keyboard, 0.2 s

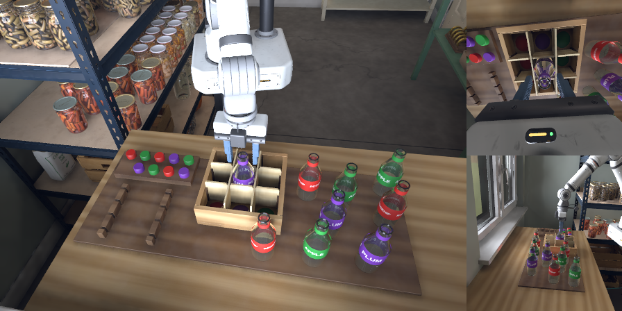R -7 539 500, 0 100 0, 98 0 -18, 50. Camera 702, -4 73 69, 100 5 0

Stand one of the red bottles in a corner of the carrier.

> r14
